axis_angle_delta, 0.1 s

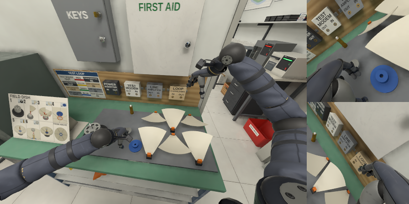R 512 -372 1190, 0 0 -100, 100 0 0, 96, tips 15 -12 123, 21 106 124, 4 106 125, -13 107 122, -28 104 102. L 504 38 921, -1 -5 -100, -93 36 -1, 52, tips 15 -14 124, 24 -80 125, 6 -80 126, -10 -40 66, -21 -39 60. Base. Camera 133 -26 1469, 76 -24 -61, -30 -95 0

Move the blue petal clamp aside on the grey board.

right position: 0.0 0.0 0.0
left position: -0.4 -1.6 -0.1; rotation: -0.12 0.04 0.99 8.1; gripper: 5.1; thumb: 0.0 0.0 0.0; index: 0.0 0.0 0.0; middle: 0.1 0.0 -0.1; ring: 0.0 0.0 0.0; little: 0.0 0.0 -0.1
base: 0.0 0.0 0.0
